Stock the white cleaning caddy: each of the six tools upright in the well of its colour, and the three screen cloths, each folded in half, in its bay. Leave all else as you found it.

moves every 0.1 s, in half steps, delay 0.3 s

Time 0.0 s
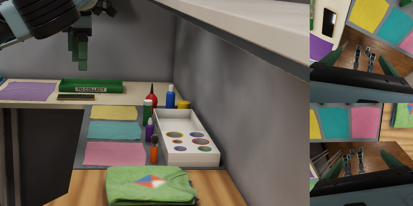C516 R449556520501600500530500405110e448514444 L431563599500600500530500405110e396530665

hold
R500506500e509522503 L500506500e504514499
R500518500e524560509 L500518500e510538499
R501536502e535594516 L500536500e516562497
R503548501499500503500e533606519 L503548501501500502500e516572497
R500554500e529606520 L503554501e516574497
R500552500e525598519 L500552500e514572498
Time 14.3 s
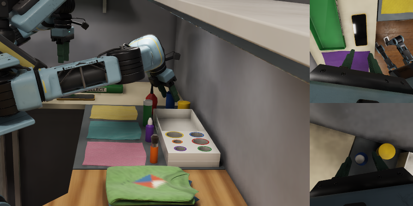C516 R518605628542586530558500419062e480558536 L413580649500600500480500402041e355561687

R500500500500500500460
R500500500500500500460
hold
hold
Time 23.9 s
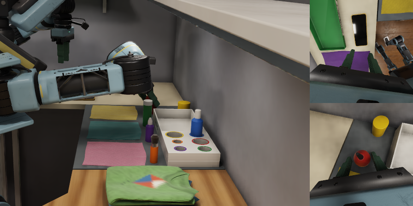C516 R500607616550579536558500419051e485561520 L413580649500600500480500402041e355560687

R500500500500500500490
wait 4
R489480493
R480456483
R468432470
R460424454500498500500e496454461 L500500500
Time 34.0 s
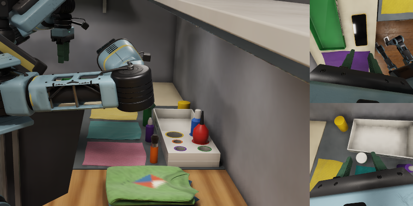C516 R497598579555579527543500410056e487562490 L413580649500600500480500402041e354560687

hold
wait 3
R486484494
R470466486
R457448476
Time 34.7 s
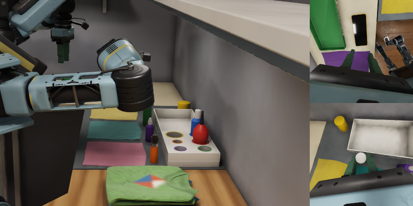C516 R497598579555579527543500410028e487562490 L413580649500600500480500402041e354560687

R450440470
R463446455
R480460437
R496470415e477494415
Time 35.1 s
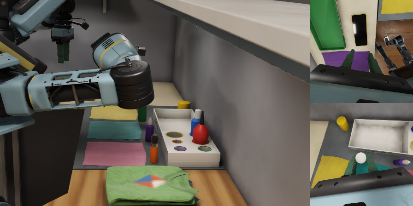C516 R491591576555579527543500410028e486559489 L413580649500600500480500402041e354560687

R508474401e467502395
R517478394e456512388
R524480396
R535484399
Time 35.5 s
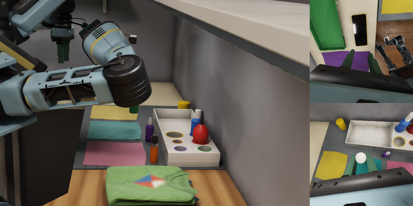C516 R486582563556579527543500410028e483556478 L413580649500600500480500402041e354560687

R546486401501500502500
R559490408
R570492417
R582496428
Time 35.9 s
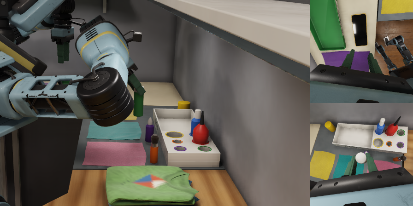C516 R491578541556579527543500410028e472561455 L413580649500600500480500402041e354559687

R589500436
R594504447
R597506455
R592510460
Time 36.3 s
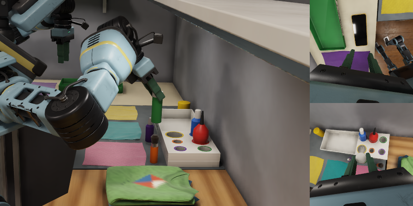C516 R503576524555579527544501410028e461567441 L413580649500600500480500402041e354559687

R581516466500500500500
R562522476
R541528485
R523532493
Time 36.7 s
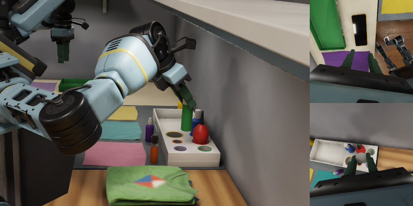C516 R526577512555579527544501410028e459569439 L413580649500600500480500402041e354559687

R510532497
R502520499
R500506500
hold
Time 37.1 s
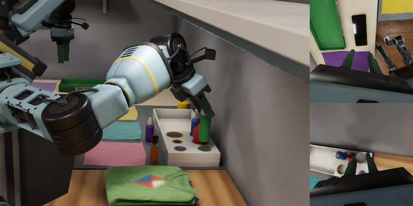C516 R536583508554579527544501410028e460569439 L413580649500600500480500402041e354559687

hold
hold
hold
R501504502
R501506504
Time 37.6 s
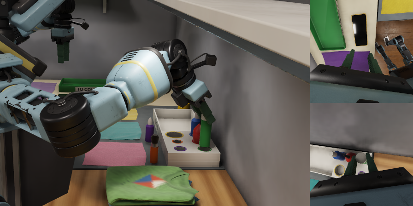C516 R536585508555579527544501410028e459570439 L413580649500600500480500402041e354559687

R501510502
R500512500
R500512500
R500512500
R500512500
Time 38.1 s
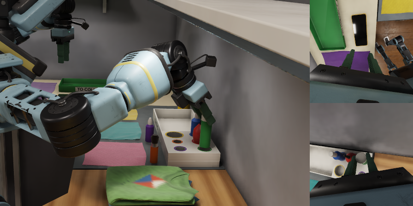C516 R536586508555579527544501410028e459570439 L413580649500600500480500402041e354559687

R500512500
R500512500
R500512500
R500512500
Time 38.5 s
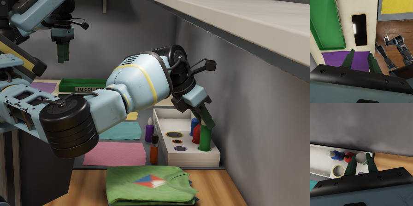C516 R536588508555579527544501410028e459570438 L413580649500600500480500402041e354559687

R500512500
R500512500
R500508500
hold
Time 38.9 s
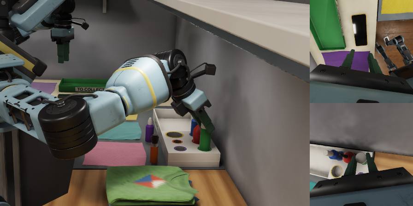C516 R536591508555579527544501410028e458571438 L413580649500600500480500402041e354559687

hold
R500502500498500501513
hold
hold
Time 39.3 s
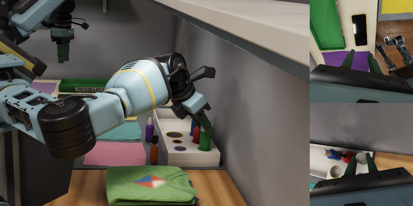C516 R536593508555579527544501410028e458571438 L413580649500600500480500402041e354559687

hold
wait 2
R500476500
R501450502
R500432506500502500500
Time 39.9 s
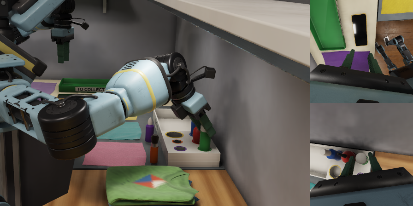C516 R536593508554580526544500410041e458571438 L413580649500600500480500402041e354559687

R499432517501502502533e524482524
R499450538501504502500
R498474559499506503500
R497498585497508505500
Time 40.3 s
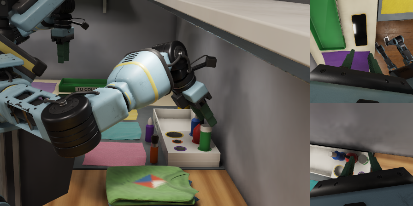C516 R536584509555580526543500410041e460570440 L413580649500600500480500402041e354559687

R497512602498510507500
R495520611498510507500e552472578 Le501500502
R493518611497510505500e545470582
R493514609497510505500e545478591
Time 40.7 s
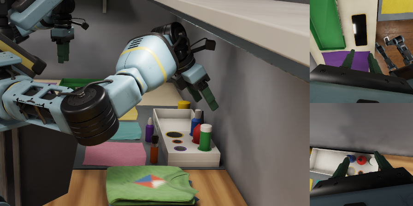C516 R536577521554581524539501408074e469566449 L413580649500600500480500402041e354559687

R493520611498510507500e543486597
R493518611498512507500e536484602
R493518609497512505500e528486609
R493516609497510505500e522488608
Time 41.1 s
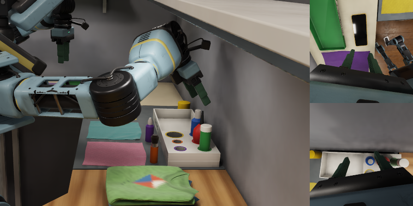C516 R535581544551584518532501405074e480562467 L413580649500600500480500402041e354559687

R493518609498510507500
R491518612498510507500
R491516612499510504500
R491518610499510504500
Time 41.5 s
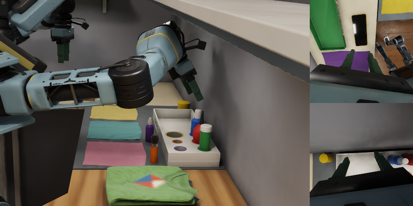C516 R533585568548587513524501403074e486559490 L413580649500600500480500402041e354559687

R490518608497510505500e474494624
R491518604497508505500
R494518592499508504500
R496524566
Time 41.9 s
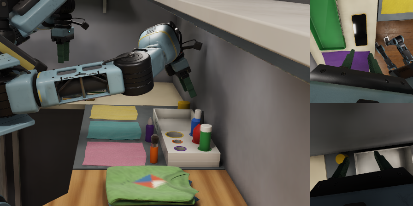C516 R532589589545589508517501401074e486558516 L413580649500600500480500402041e355560687

R498522540501504502500
R500514515
hold
hold
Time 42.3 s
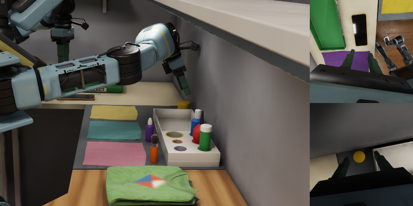C516 R530593610541591504511500401074e478559540 L413581649500600500480500402041e354559687

hold
hold
R500516500
R500534500
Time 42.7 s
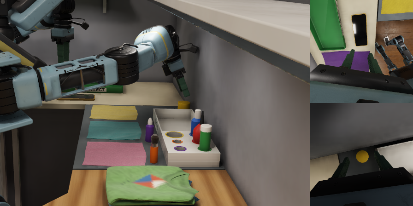C516 R530595613540591504509500400074e476559543 L413580649500600500480500402041e354559687

R500546500
R500548500
R500542500
R500530500
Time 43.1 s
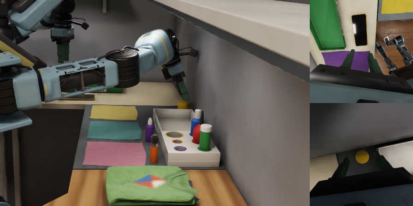C516 R530600613540591504510500400074e477561542 L413580649500600500480500402041e354559687

R500514500
hold
hold
R499500498500500500460
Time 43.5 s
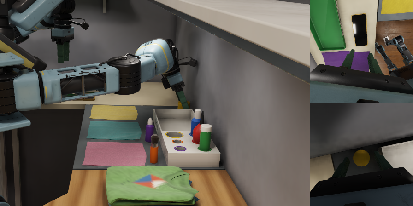C516 R530607613540591504509500400074e478566541 L413580649500600500480500402041e354559687

R499500498500500500460
R500500500500500500460
R500500500500500500460
R500500500500500500460
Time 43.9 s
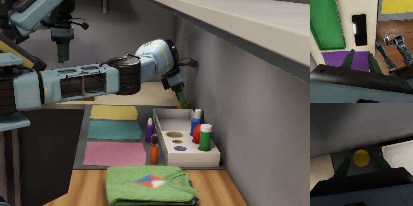C516 R530608613540591504509500400063e478566541 L413580649500600500480500402041e354559687

R500500500500500500490
R500500500500500500490
R500500500500500500490
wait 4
R497480499
R491458492e503470491
R481440479
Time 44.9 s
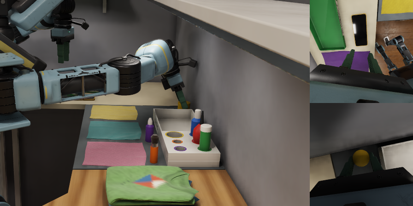C516 R530608613540591504509500400044e478566541 L413580649500600500480500402041e354559687

R473440462
R466450439
R462464420498500501500
R464474405
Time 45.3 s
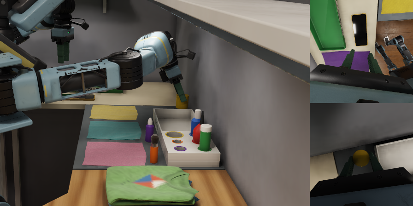C516 R527599610541591504509500400044e479562538 L413580649500600500480500402041e354559687

R470480398e521490399
R479486393497500503500
R485492392
R490496390
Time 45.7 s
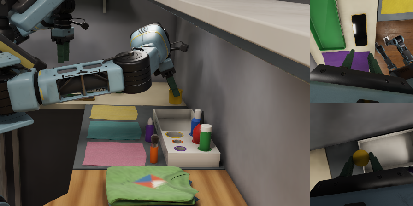C516 R519591593541591504510500400044e485559519 L413580649500600500480500402041e354559687

R494500389
R499502389498500501500e488508395
R501506391e479506400
R502506392
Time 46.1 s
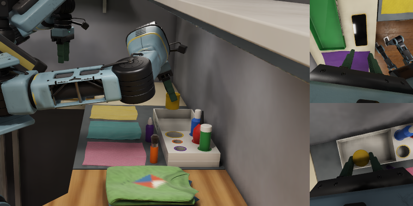C516 R516590570541591503510499401044e487559497 L413580649500600500480500402041e354560687

R500508395
R501512411496502501500
R502512434
R501516458498500501500
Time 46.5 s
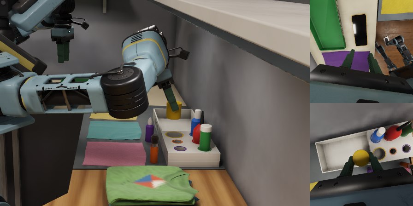C516 R516591546541591502510498401044e483561475 L413580649500600500480500402041e354559687

R500518473
R500512485
hold
hold
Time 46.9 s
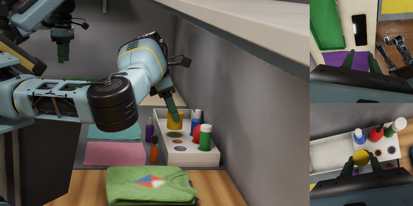C516 R516594534541591501510497401044e477565462 L413580649500600500480500402041e354559687

hold
R500500500
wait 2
R500502500
R499506498504500501500
R499510498
R499510498
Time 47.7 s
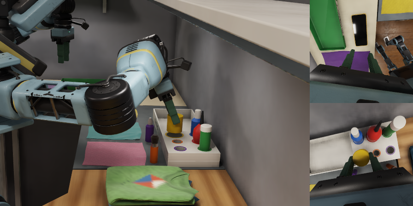C516 R516595532540591501510496401044e477565460 L413580649500600500480500402041e354559687

R500512500
R500512500
R500510500
R500510500
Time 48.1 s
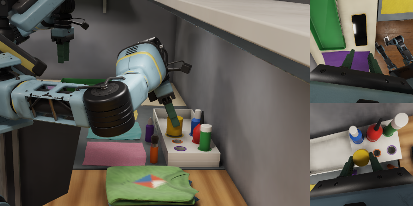C516 R516597532540592503510498400044e476566459 L413580649500600500480500402041e354559687

R500512500
R500512500
R500510500
R500510500
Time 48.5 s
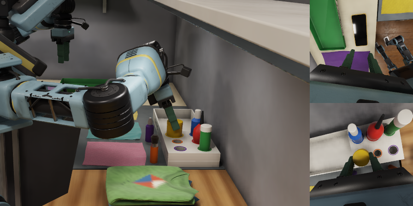C516 R517600532540592503510498400044e476567458 L413580649500600500480500402041e354559687

R500512500
R500510500
R500506500
hold
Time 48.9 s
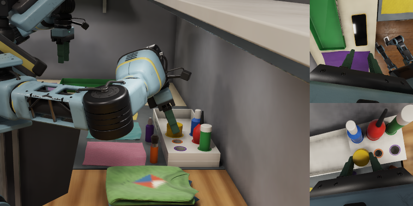C516 R517602532540592502510498400044e476568458 L413580649500600500480500402041e354559687

hold
hold
R500500500500500500512
hold
hold
